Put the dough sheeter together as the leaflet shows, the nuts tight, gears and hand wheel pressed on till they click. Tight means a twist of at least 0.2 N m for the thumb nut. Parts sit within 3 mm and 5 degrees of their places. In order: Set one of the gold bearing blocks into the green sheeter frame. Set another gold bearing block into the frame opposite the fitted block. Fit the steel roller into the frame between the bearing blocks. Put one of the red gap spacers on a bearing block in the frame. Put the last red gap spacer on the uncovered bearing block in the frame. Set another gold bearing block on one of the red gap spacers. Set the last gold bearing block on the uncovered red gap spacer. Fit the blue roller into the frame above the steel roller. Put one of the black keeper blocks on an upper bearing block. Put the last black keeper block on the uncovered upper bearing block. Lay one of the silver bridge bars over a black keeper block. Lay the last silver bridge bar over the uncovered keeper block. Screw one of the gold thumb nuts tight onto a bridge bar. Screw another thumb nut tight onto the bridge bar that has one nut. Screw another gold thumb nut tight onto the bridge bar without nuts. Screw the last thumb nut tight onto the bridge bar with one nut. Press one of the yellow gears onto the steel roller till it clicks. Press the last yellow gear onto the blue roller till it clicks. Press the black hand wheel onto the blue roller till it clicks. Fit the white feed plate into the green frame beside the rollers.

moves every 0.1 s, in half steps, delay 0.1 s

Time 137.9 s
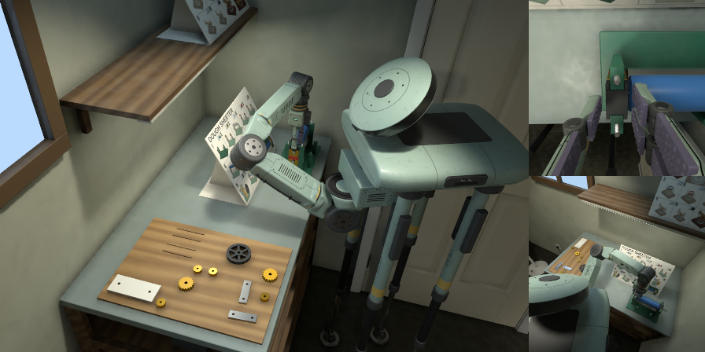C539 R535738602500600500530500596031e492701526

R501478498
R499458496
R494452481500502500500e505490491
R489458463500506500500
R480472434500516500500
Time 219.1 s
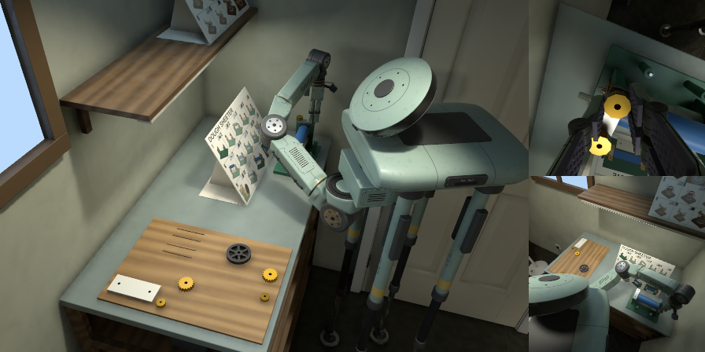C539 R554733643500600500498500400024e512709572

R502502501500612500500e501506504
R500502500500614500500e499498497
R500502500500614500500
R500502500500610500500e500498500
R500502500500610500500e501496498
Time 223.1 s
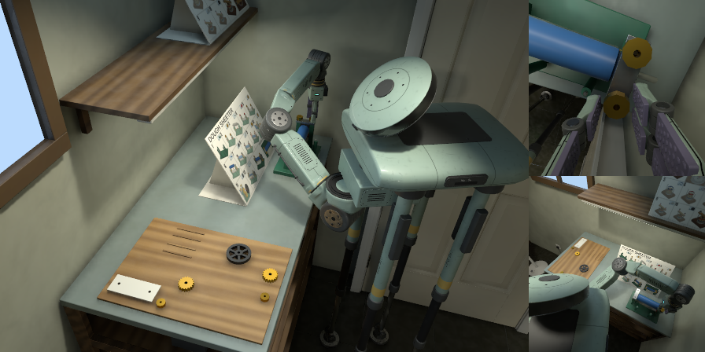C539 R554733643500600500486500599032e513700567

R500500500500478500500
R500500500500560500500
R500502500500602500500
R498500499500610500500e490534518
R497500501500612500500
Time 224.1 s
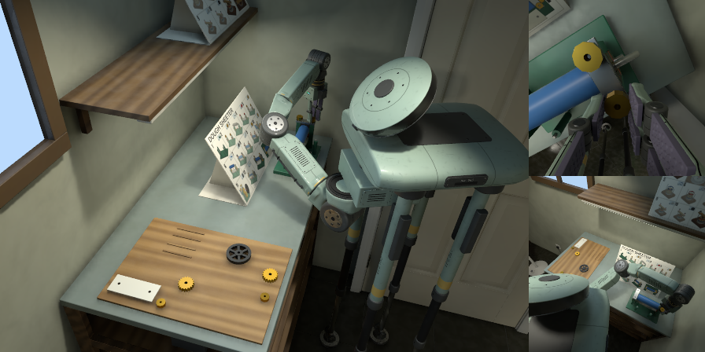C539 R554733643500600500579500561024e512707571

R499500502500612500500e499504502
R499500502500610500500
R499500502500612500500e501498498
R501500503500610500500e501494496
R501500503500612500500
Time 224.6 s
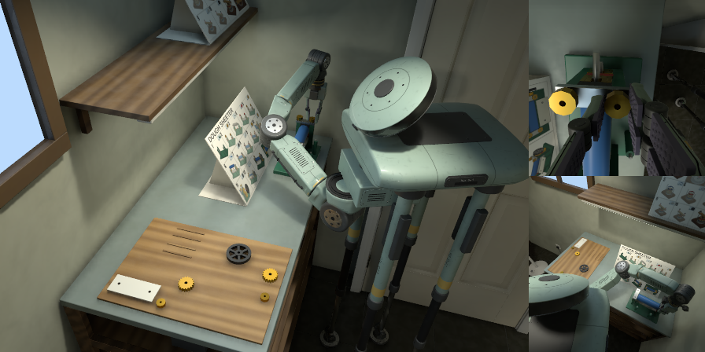C539 R554733643500600500594500465024e512709572

R501500503500612500500e500502500
R502500501500612500500e501498498
R502500501500612500500
R502500501500612500500e500502500
R502500501500612500500e499496497
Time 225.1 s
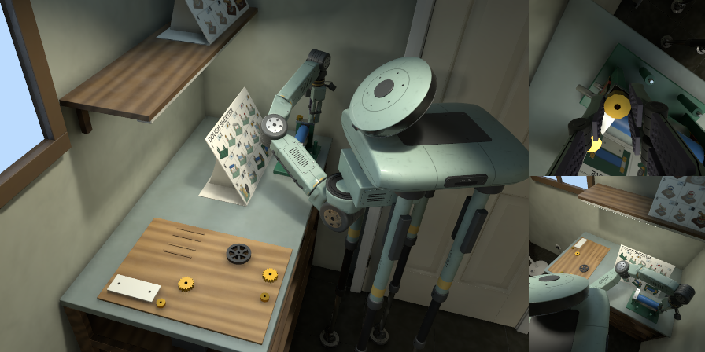C539 R554734643500600500520500402024e512710572

R502500501500610500500
R502500501500610500500e501496498
R502500501500612500500
R500500500498610499500
R501500498498612499500e501496498
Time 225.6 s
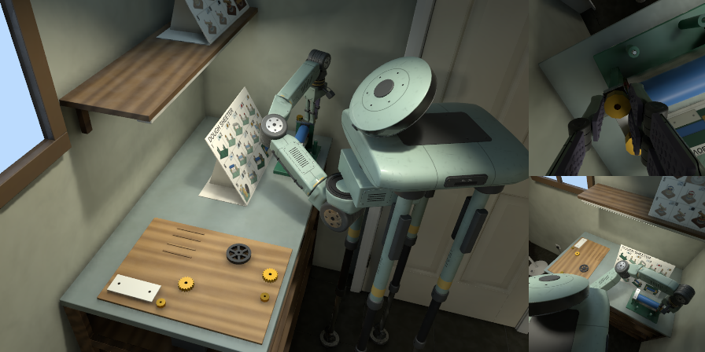C539 R554734643500600500426500432024e512709572

R501500498500610500500
R501500498500612500500
R500500500500604500500
R500500500500566500500
R500500500500526500500
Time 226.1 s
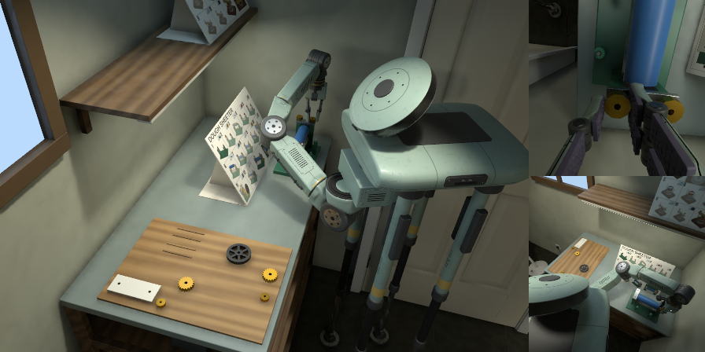C539 R554734643500600500403500526024e512712574

hold
hold
R500500500500454500510
R500500500500408500508
R500500500500388500500
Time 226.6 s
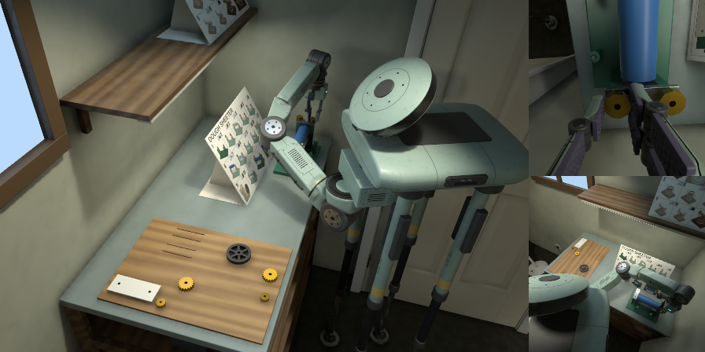C539 R554734643500600500403500526025e512712574

R498500499500390500500
R498500499500390500500
R500500500500388500500
R500500500500390500500
R500500500500392500500e506468483
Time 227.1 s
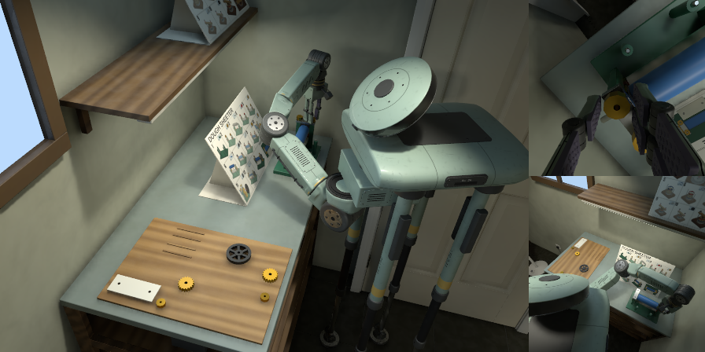C539 R554734643500600500428500430032e512706570

R499500502500388500500
R500498500500390500500e503486491
R498500499502388501500e497498495
R498500499502390501500
R500500500500388500500e499500497
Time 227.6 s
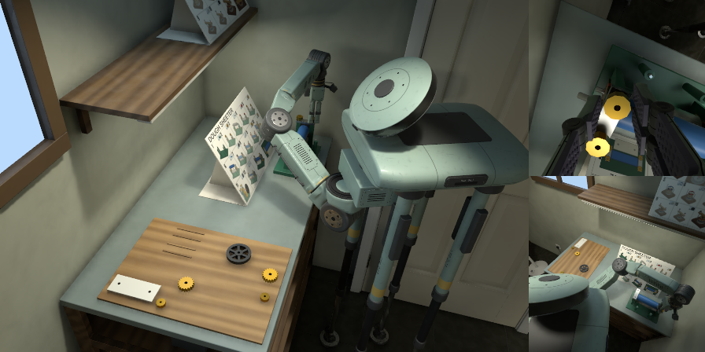C539 R554734643500600500532500405032e513699567

R502500501501390498500e499506504
R500502500500390500500e496510505
R498498499500390500500
R500500500500392500500e500500500
R500500500500388500500e501500498
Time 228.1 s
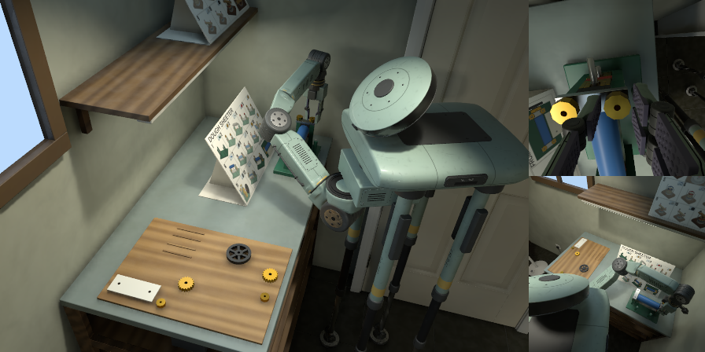C539 R554734643500600500594500467032e513700567

R502500501500390500500e500502500
R500500500500388500500e500498500
R501500498500388500500e497504501
R500500500500390500500e500502500
R500500500500390500500e503496499
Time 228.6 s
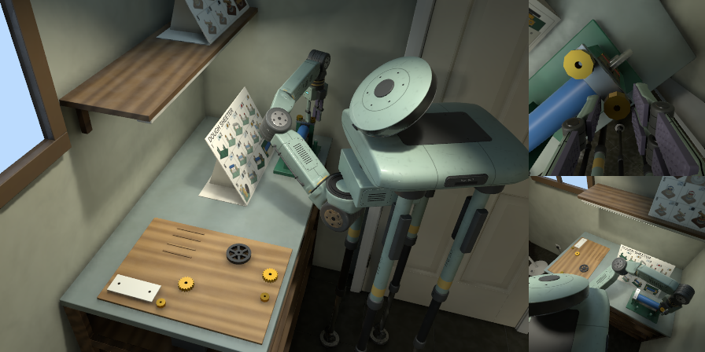C539 R554734643500600500577500564032e513700567

R500500500500390500500e500500500
R500500500500390500500e500500500
R500500500500390500500e499504502
R500500500500388500500
R502500501500402500483
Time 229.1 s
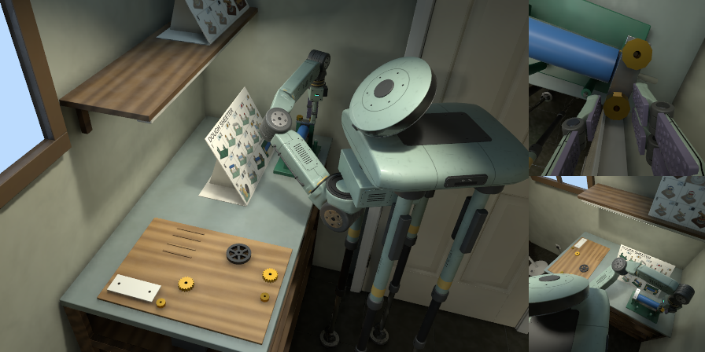C539 R554734643500600500487500599032e513700567

R500500500500480500500e500500500
R500500500500562500500
R500500500500602500500
R497500501500612500500
R497500501500612500500
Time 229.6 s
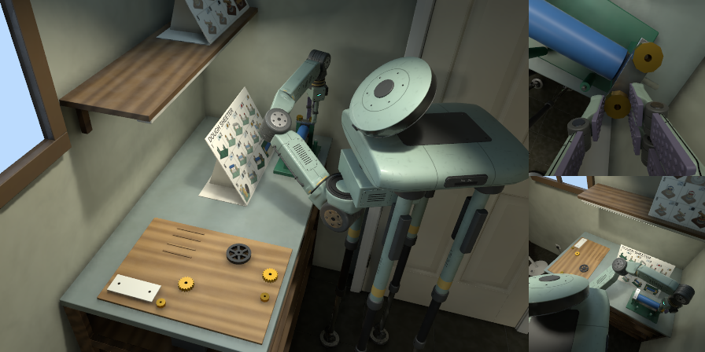C539 R554734643500600500489500599025e513702568

R499500502500612500500
R499500502500610500500e495528515
R499500502500612500500
R499500502500610500500
R499500502500610500500e501504503
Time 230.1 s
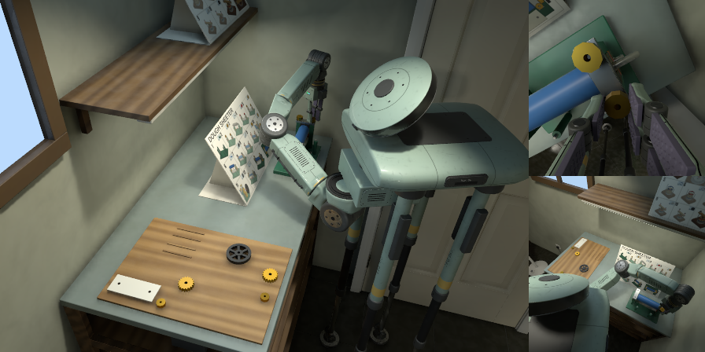C539 R554734643500600500579500561024e512708572

R499500502500610500500
R499500502500610500500e499504502
R499500502500610500500e499494496
R501500503500608500500
R501500503500612500500e501506503
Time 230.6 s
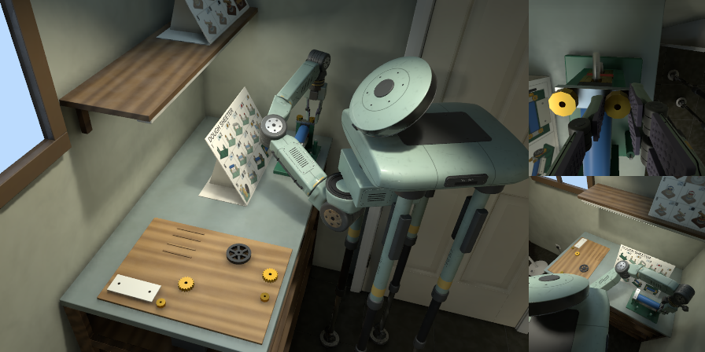C539 R554734643500600500594500465024e512709572

R502500501500614500500e501496498
R502500501500612500500
R502500501500610500500e499504502
R502500501500612500500e501496498
R502500501500612500500
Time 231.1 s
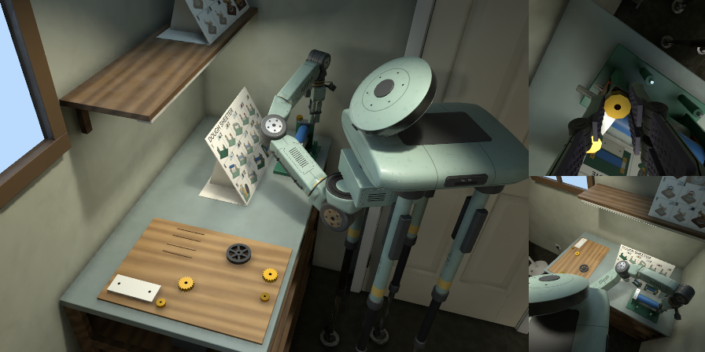C539 R554734643500600500519500402024e512710572

R502500501500610500500e500500500
R500500500500612500500e501496498
R500500500500610500500
R500500500500610500500e500500500
R500500500500612500500e501496498
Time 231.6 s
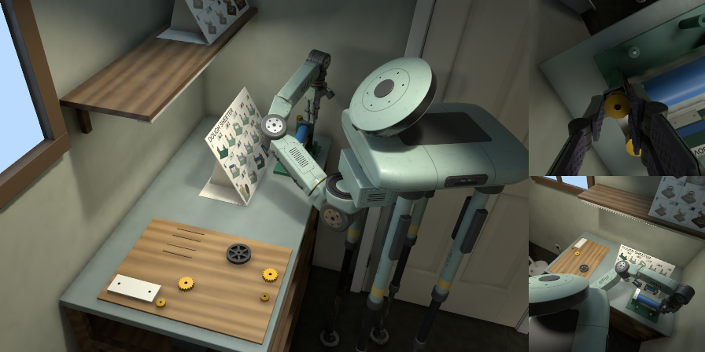C539 R554734643500600500426500432024e512710572

R500500500500610500500
R500500500500610500500
R500500500500604500500
R500500500500566500500
R500500500500526500500
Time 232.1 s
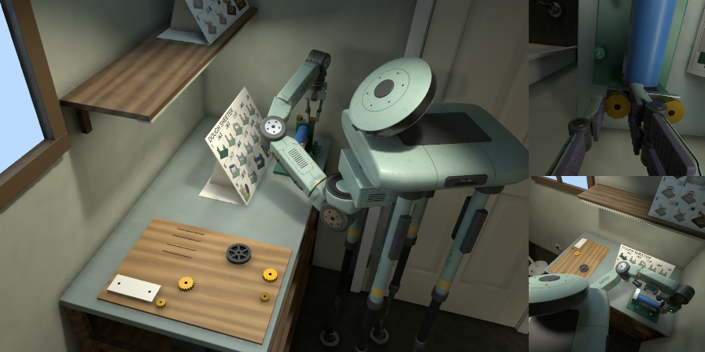C539 R554734643500600500403500526024e511712574

hold
hold
R500500500500456500510
R500500500499412502508
R500500500500396500500
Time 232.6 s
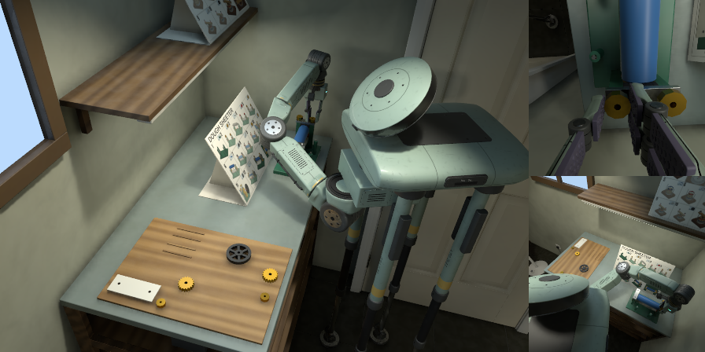C539 R554734643500600500401500517026e512711573

R500500500500390500500
R498500499500392500500
R497500501500394500500
R500500500500394500500
R500500500500392500500
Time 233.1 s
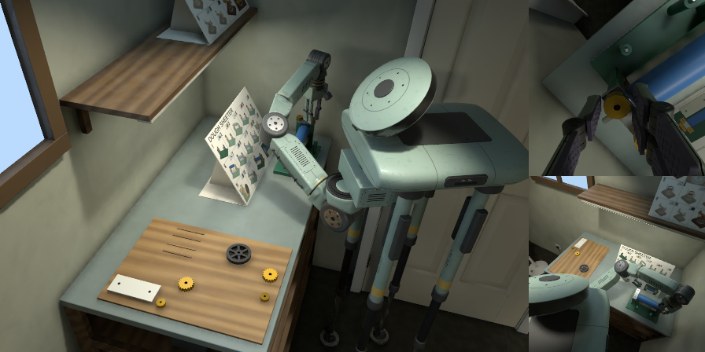C539 R554734643500600500425500434032e512706571

R500500500500390500500
R500498500500392500500
R500500500500392500500e501486490
R500500500502394501500e497496495
R498500499502392501500e499498497
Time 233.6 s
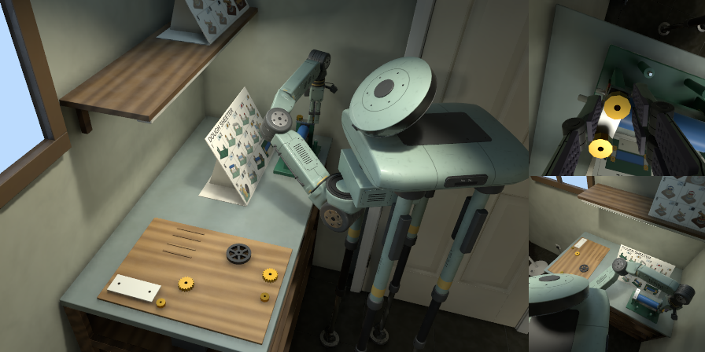C539 R554734643500600500514500401032e513700568

R498500499500394500500e498502499
R500500500500392500500
R502500501500394500500e499502502
R500500500500394500500
R500500500500394500500e498504499
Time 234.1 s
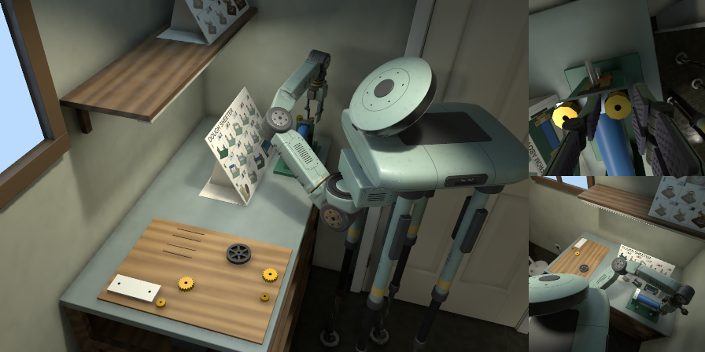C539 R554734643500600500591500458032e513700567

R500498500500392500500e498504499
R500500500500394500500e501498498
R500500500500394500500e500500500
R501500498500394500500e498502499
R500500500500392500500e497506501
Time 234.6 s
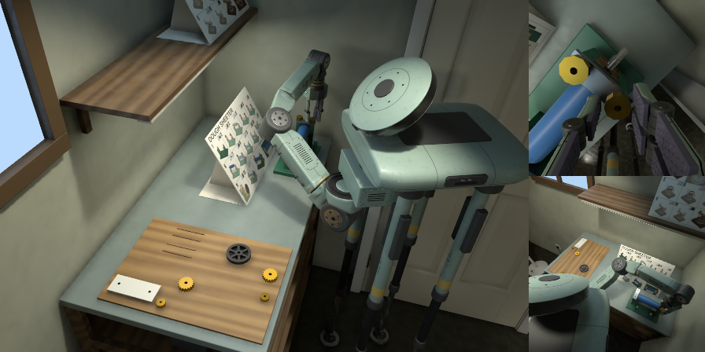C539 R554734643500600500585500553032e513700567

R500500500500394500500
R502500501500394500500e499502502
R500500500500392500500e500500500
R500502500500392500500e501496498
R500500500500406500483e499502502
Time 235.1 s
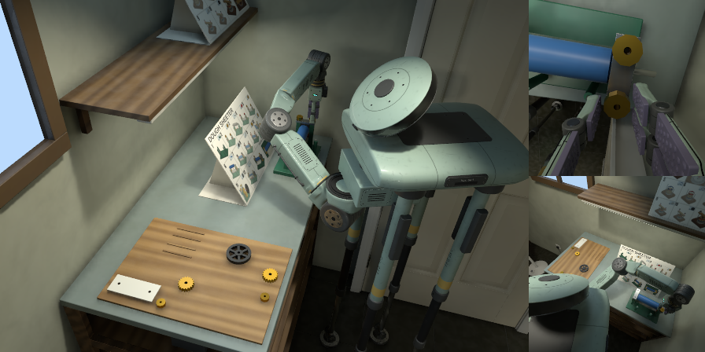C539 R554734643500600500504500600032e513700567

R502498501500480500500
R500500500500560500500
R498502499500600500500e493528515
R497502501500608500500
R499502502500608500500
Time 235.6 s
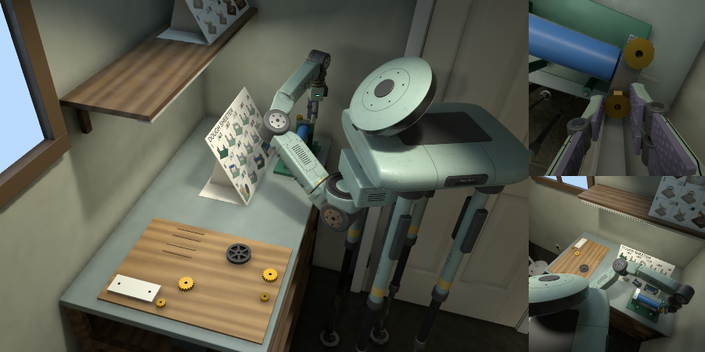C539 R554734643500600500505500600025e512704569

R500502500500606500500
R500502500500608500500
R500502500500608500500
R500502500500606500500e499506502
R500502500500608500500
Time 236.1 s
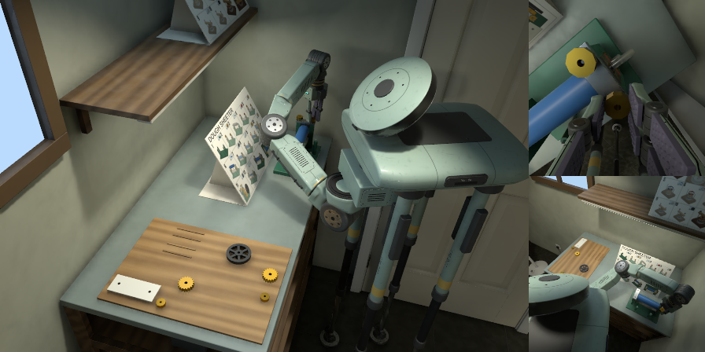C539 R554734643500600500586500550024e512709572

R500502500500608500500e499506504
R500502500500608500500e499496497
R500502500500606500500
R500502500500606500500e499506502
R500502500500606500500e501496498
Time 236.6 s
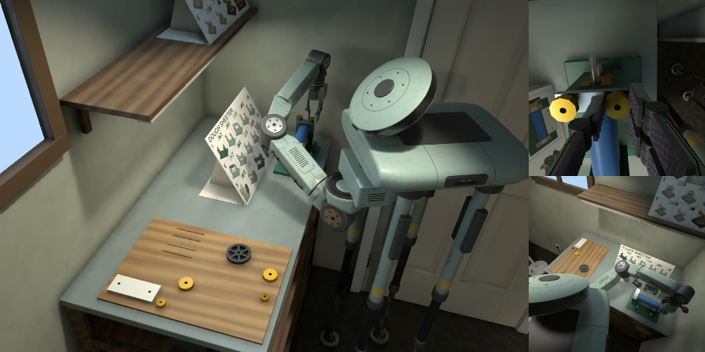C539 R554734643500600500589500455024e511709572

R500502500500608500500
R500502500500608500500e499506504
R500502500500608500500e501496498
R500502500500606500500
R500502500500608500500e501506504
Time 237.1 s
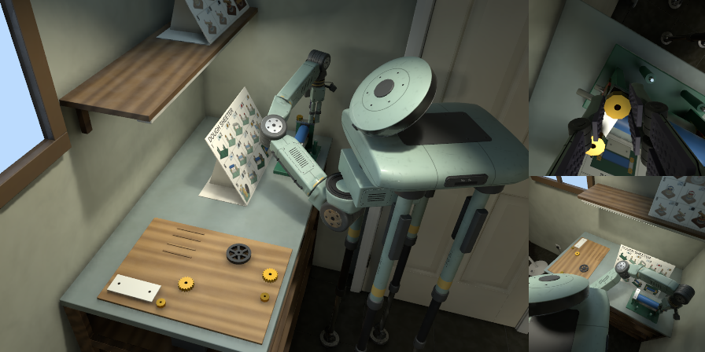C539 R554734643500600500512500401024e512709572

R500502500500608500500e500496500
R500502500500608500500
R498502499500610500500e499504502
R499500502500490500500e500498500
R499500502500446500500
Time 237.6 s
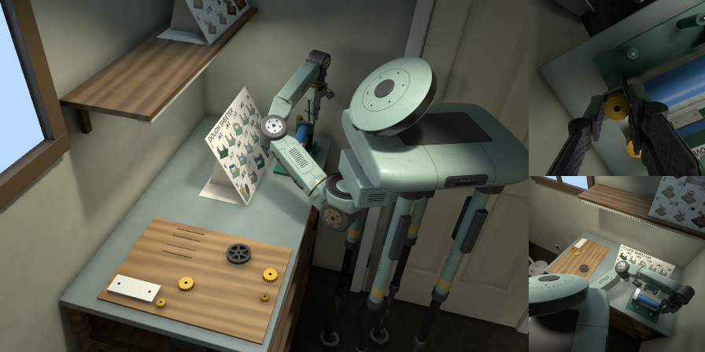C539 R554734643500600500425500434024e511710572

hold
hold
hold
R500502500500532500500
R498502499500558500500e500502500
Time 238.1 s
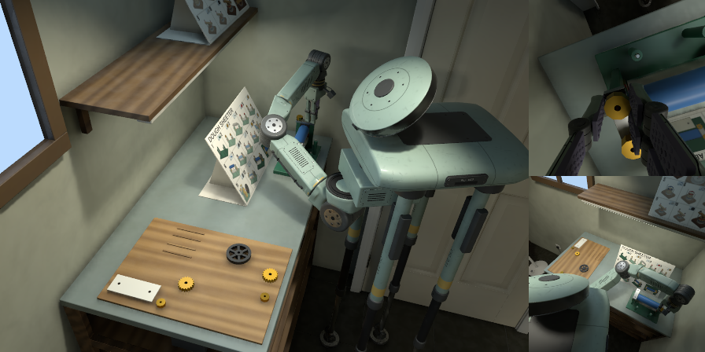C539 R554734643500600500435500424024e511710573

R498502499500546500500
R499502502502520501500
hold
hold
R500500500500500500500
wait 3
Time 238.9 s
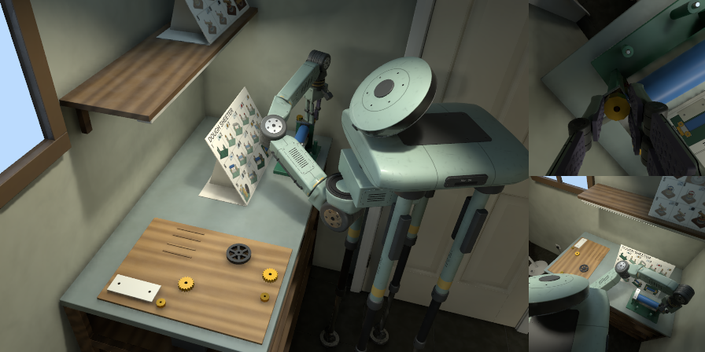C539 R554734643500600500422500438024e511710572

R500500500500500500510
R500500500500500500509
hold
hold
R500492500500502500500
R499474497500504500500
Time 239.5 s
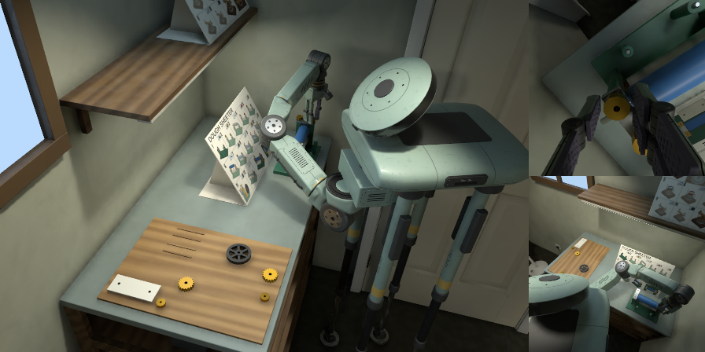C539 R554734643500600500422500438033e511710572

R495460484500500500500
R489458456500494500500
R483466431500486500500
R478482408500476500500
R474494394500468500503
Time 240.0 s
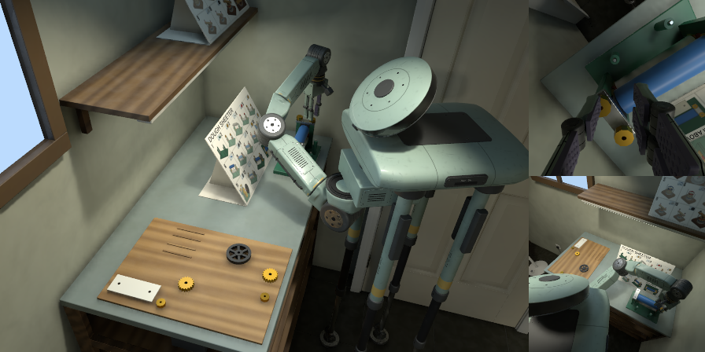C539 R552725632500600501426501433033e505705562

R471502389498466499500
R472508387498468499500
R473512390498470499500
R473514390498468499500
R474514388496468499500
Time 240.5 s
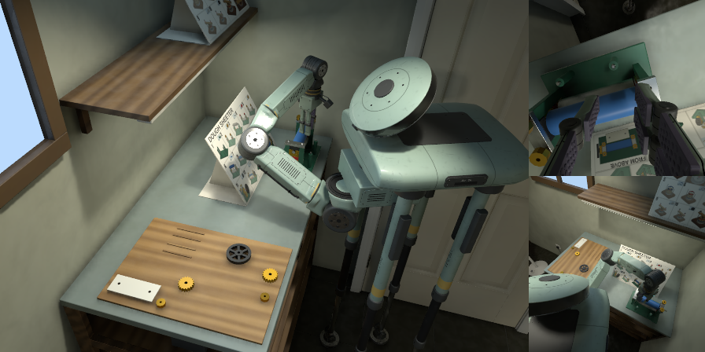C539 R546726606500600502445501416036e494705543

R473514390496470499500
R473516392498470499500
R473518390498470499500e492498367
R473518390496470499500e502496360
R474518388496468499500e507512365
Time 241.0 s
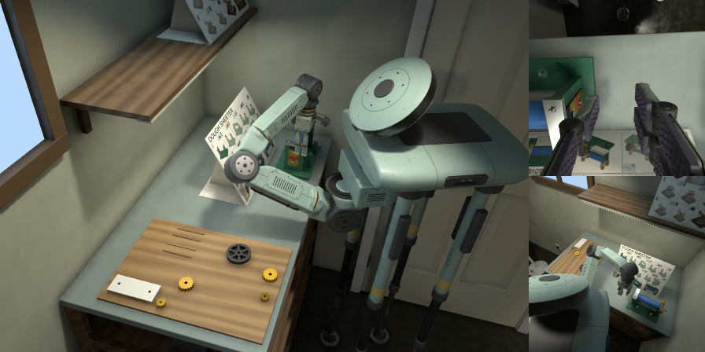C539 R539730576500600502471501404036e487708512

R473518390498470499500e523514356
R473518390498470499500e543510344
R473518390498470499500e567508335
R473520392498470499500e593506333
R473522390498468499500e620508335
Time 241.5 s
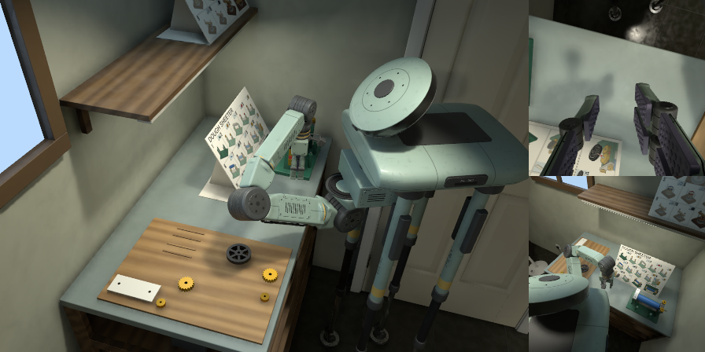C539 R532735547500600501499501400036e496711472

R473522390498468499500e639516348
R473520390498470499500e653520370
R474520388498470499500e665522390
R475520393498470499500e665522416
R473522390497468501500e672518439
